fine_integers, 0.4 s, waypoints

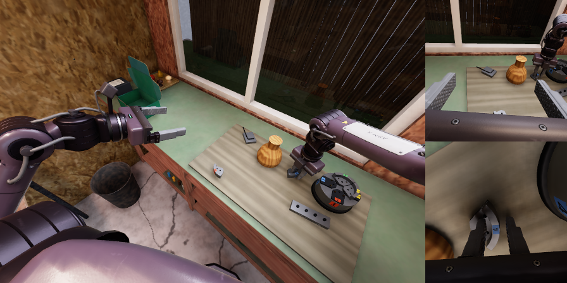R 606 -165 34, 0 0 -100, -66 -75 0, 26. L 421 272 337, 79 -53 -31, -55 -84 4, 110. Base. Camera 129 31 640, 63 25 -74, 37 -93 0
60584,-16546,3378,29403,-11006,-59,2634,42066,27172,33684,22011,-6235,15758,11000,0,0,0

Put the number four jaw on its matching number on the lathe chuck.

60557,-16546,3322,29402,-11009,-58,35,42069,27188,33676,22018,-6249,15764,11000,-5,-2,0
